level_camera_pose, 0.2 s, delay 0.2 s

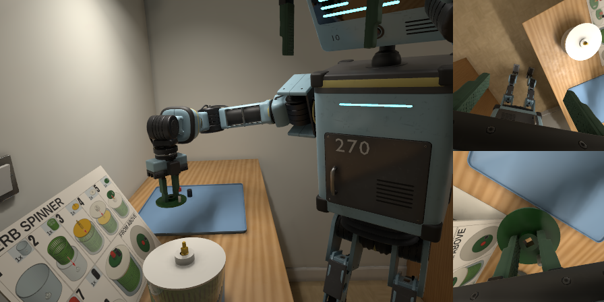R -184 342 808, 0 100 0, 74 0 67, 26. L 144 -37 444, 0 100 -1, -75 0 66, 110. Base. Camera 493, -1 25 97, 100 5 0
R454585452500600500574500567026 L536491361500600499425500566110 B500500500

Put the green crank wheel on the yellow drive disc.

R461580428500600499574500567000
